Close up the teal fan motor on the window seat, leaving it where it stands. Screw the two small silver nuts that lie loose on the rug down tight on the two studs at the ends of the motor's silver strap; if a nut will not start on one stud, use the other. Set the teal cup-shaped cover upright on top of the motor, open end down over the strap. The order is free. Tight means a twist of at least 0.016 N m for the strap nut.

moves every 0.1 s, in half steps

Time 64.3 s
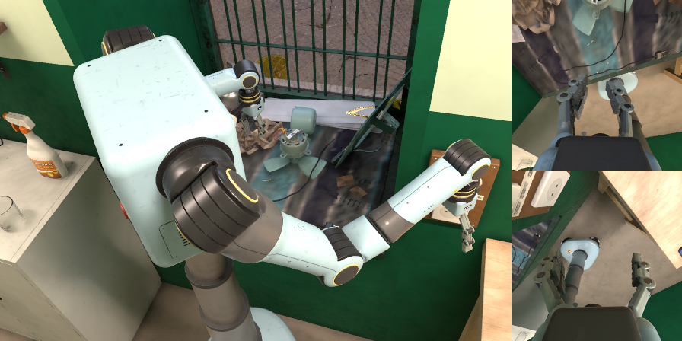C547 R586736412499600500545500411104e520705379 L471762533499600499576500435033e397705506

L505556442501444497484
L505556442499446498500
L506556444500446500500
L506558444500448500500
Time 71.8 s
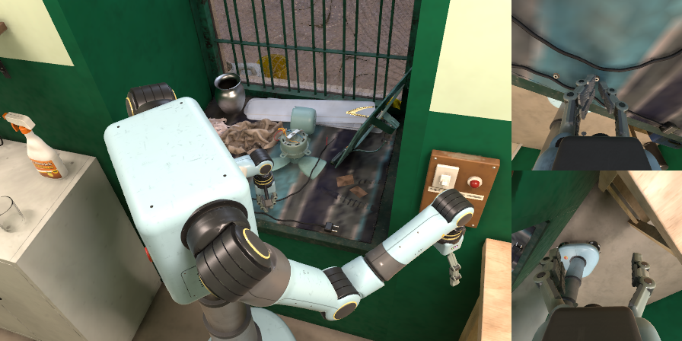C547 R587774412499600500545500411104e520743379 L474831511500600500599500511006e405755477

L497456499
L497468499
L499488498
hold
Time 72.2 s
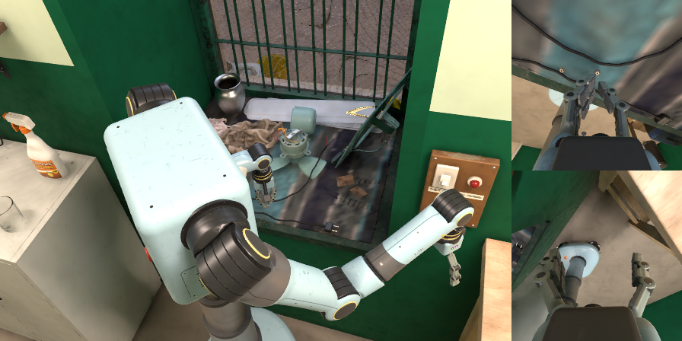C547 R586774412499600500545500411104e520743379 L474825511500600501599500511006e403754477

hold
L499514511500500500511
L499528517
L500532513500498500500
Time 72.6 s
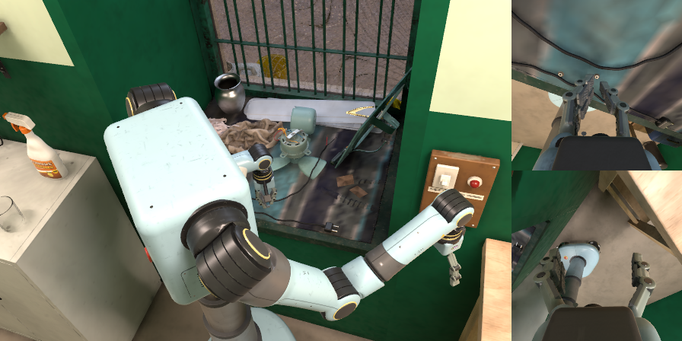C547 R587774412499600500545500411104e520743379 L474827512500600500599500511011e404754479

L499526504
L500518500
L499510498
L501504496
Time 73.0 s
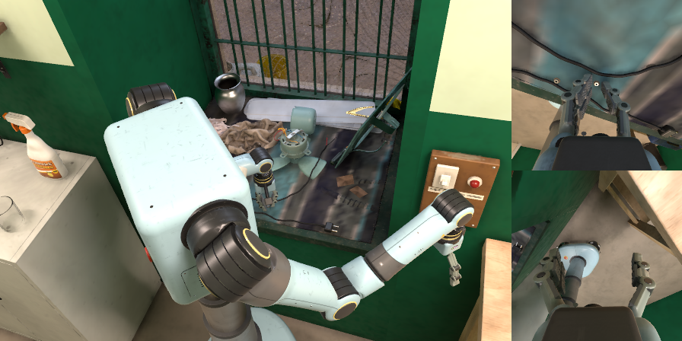C547 R587774412499600500545500411104e520743379 L474832513500600500599500512017e406755478

L501502489
L501504491
L501504496
hold
